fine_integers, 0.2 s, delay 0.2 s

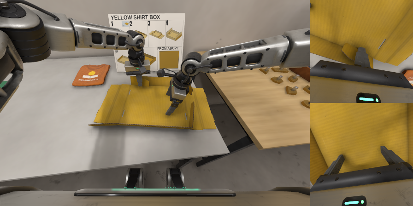R 423 -65 17, 2 26 -97, 100 -8 0, 110. L 541 80 33, 0 1 -100, -15 99 1, 0. Base. Head 0 52. Camera 114 0 401, 62 0 -78, 0 -100 0
42334,-6483,1692,-21676,-20010,-2863,10981,54070,8008,3283,2311,-31297,-174,0,0,0,0,12,8991

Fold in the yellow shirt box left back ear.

42334,-6484,1013,-21665,-20012,-2837,11000,54271,8109,3184,2325,-31293,-171,0,12,4,2,26,8985
